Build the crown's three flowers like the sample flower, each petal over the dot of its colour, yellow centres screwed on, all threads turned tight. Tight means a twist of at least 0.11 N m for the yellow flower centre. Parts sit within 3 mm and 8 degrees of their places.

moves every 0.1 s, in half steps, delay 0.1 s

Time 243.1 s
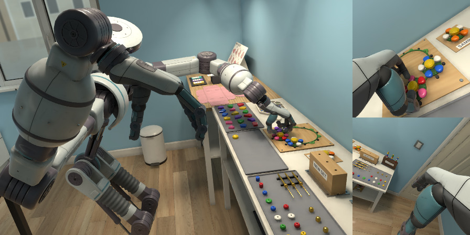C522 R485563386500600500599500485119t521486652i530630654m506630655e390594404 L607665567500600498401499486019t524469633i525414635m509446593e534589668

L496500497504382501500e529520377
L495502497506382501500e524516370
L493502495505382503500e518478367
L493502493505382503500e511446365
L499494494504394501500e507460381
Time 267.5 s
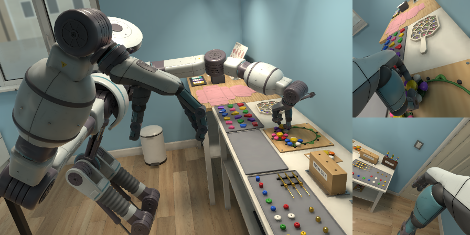C522 R486563386500600500599500485119t521486652i530630654m506630655e390594404 L615665585500600500536500407013t524466634i526421636m509444578e541582628

L500508500
L500506500
Li501507497
hold
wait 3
L500502500500526500500
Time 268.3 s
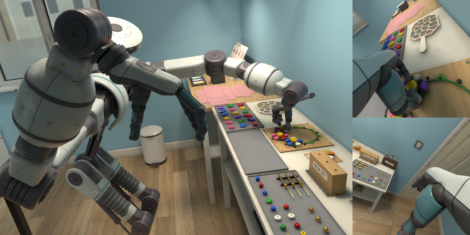C522 R485563386500600500599500485119t521486652i530630654m506630655e390594404 L615666585500600500536500407012t524466634i526421636m509444578e541583628

L502502500500554500500
L502502502500582500500e494454560
L503502505500600500500
L503502505498610500500e485448593
L503502505498612502500
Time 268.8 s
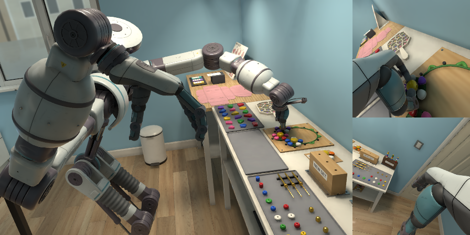C522 R485563386500600500599500485119t521486652i530630654m506630655e390594404 L615666585500600501473500404012t524465633i526421636m509444578e540575639

L504502503498612502500e475464605
L504502503498612500500e471470606
L504502501498612500500
L504502501498610502500e466498599
L504502501496598501500e470502580
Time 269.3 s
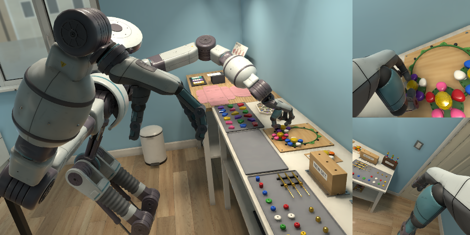C522 R485563386500600500599500485119t521486652i530630654m506630655e390594404 L616666586500600501404500473012t524465634i526421635m509444578e534566665

L504502499496586501500e474496558
L502502498496576501500e483490535
L502502498498564502500
L504502499498554500500
L504504499498550500500
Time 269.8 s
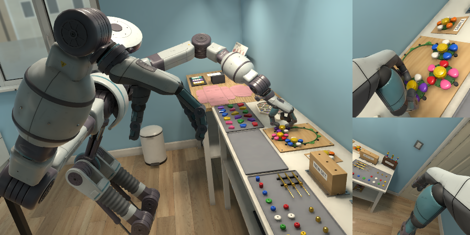C522 R485563386500600500599500485119t521486652i530630654m506630655e390594404 L617666585500600501409499542012t524466634i526421635m509444578e528565678

L504504499498548502500
L504502499498548502500e498558522
L504502499498548502500e497586526
L502504498500550502500e498600518
L502504498498552502500e498598508
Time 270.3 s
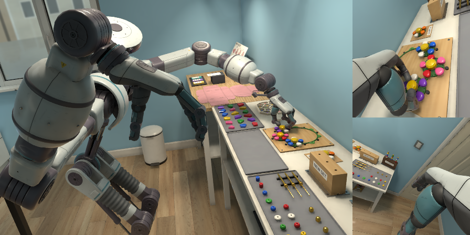C522 R485563386500600500599500485119t521486652i530630654m506630655e389594404 L617666585500600500437500577012t525466634i526421635m509444578e527576683

L502502498498554502500e501594494
L502502498500562502500e507598473
L501502496500574502500e515598448
L501502496500584502500e523594417
L499504496500594502500e535568387
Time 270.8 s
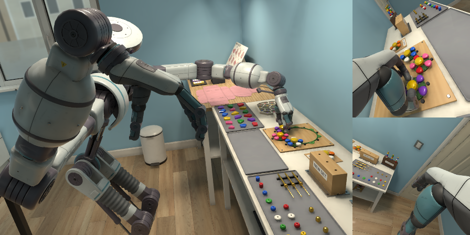C522 R486563386500600500599500485119t521486652i530630654m506630655e390594404 L618666584501600500490500599012t525466634i526421635m509444578e528601679

L497504495501596504500
L497502495501582504500
L497502495504560503500t500495498i501505498
L498500498504534501500t500499500i500501500
L498500500t500501500i500499500
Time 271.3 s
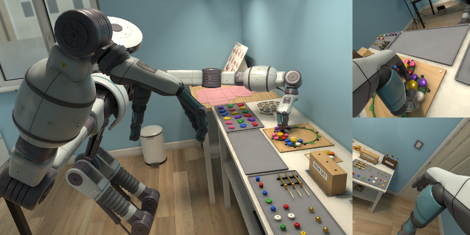C522 R486563386500600500599500485119t521486652i530630654m506630655e390594404 L617666583501600499556501583013t525466634i526421635m509444578e536608653

L500500502502492502500
L500500502502470502500t500501500i500498500e489502543
L501498504502436500500t500502500
L501494506500408498500t500505500i499495500m500500501
L501492506498404498500t500504500i499495500m500501506e456496626
